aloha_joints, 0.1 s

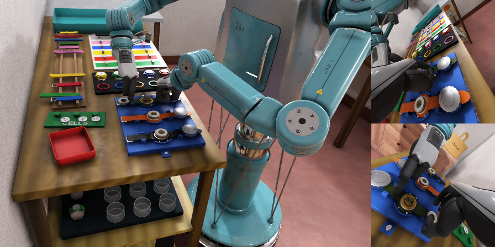R joints 56 46 -63 106 76 -58 -25, 451 -130 844, 0 0 -100, 28 96 0, 18, tips 17 24 106, 17 70 107, 6 44 74. L joints 54 23 -74 111 51 -60 0, 364 -47 827, 1 -4 -100, -19 98 -4, 0, tips 33 -78 94, 29 -110 121, 5 -40 64. Torso joints 287. Base. Camera 735 593 1297, -47 -67 -57, -86 51 11
[0.937, 0.407, -1.295, 1.943, 0.887, -1.051, -0.006, 0.00, 0.033, -0.078, 0.094, 0.029, -0.110, 0.121, 0.005, -0.040, 0.064, 0.977, 0.806, -1.103, 1.857, 1.329, -1.011, -0.437, 0.19, 0.017, 0.024, 0.106, 0.017, 0.070, 0.107, 0.006, 0.044, 0.074, 0.287, 0.000, 0.000, 0.000]

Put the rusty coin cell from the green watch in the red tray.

[0.943, 0.396, -1.309, 1.927, 0.878, -1.081, 0.001, 0.00, 0.033, -0.078, 0.094, 0.027, -0.099, 0.124, 0.005, -0.040, 0.064, 0.910, 0.862, -1.109, 2.044, 1.148, -0.988, -0.175, 0.15, 0.017, 0.025, 0.106, 0.017, 0.067, 0.108, 0.006, 0.043, 0.074, 0.286, 0.000, 0.000, 0.000]
